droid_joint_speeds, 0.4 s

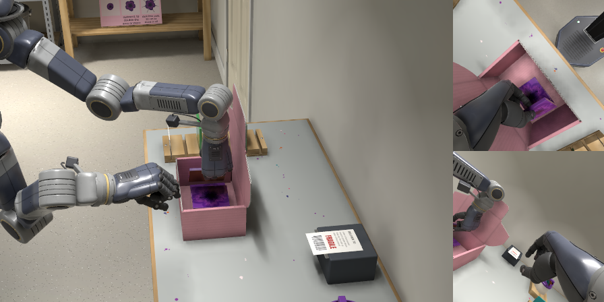R joints -30 16 77 126 49 -87 -49, 457 -281 252, 59 16 -79, 76 20 62, 9, tips 15 29 124, 15 63 125, 6 44 75, -10 40 66, -22 39 60. L joints -19 63 -21 35 13 -100 -61, 568 39 106, 0 70 -72, 1 72 70, 0, tips 15 -38 124, 16 -57 125, 7 -45 63, -10 -43 56, -22 -42 51. Torso joints 666. Base. Camera 426 -1377 1041, 11 84 -53, 99 -13 0

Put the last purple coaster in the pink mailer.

[0.00, 0.00, 0.00, 0.00, 0.00, 0.00, 0.00, 0.90, 0.000, 0.000, 0.000, 0.000, 0.000, 0.000, 0.000, 0.000, 0.000, 0.000, 0.000, 0.000, 0.000, 0.000, 0.000, -0.12, 0.03, 0.01, -0.35, 0.01, 0.30, 0.05, 1.00, 0.000, 0.000, 0.000, 0.000, 0.000, 0.000, 0.000, 0.000, 0.000, 0.000, 0.000, 0.000, 0.000, 0.000, 0.000, 0.000, 0.000, 0.000, 0.000]
